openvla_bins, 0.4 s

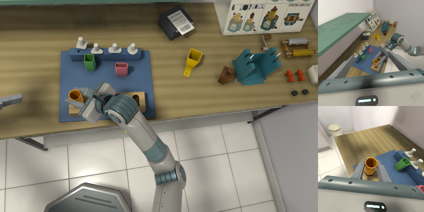R -305 -36 827, -78 -18 60, 46 -82 35, 39. L -374 -70 553, 61 -28 74, 60 78 -20, 128. Base. Camera 1773, 16 -32 -94

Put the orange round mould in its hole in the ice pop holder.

125 135 146 128 128 128 68 128 128 128 128 128 128 255 128 128 128
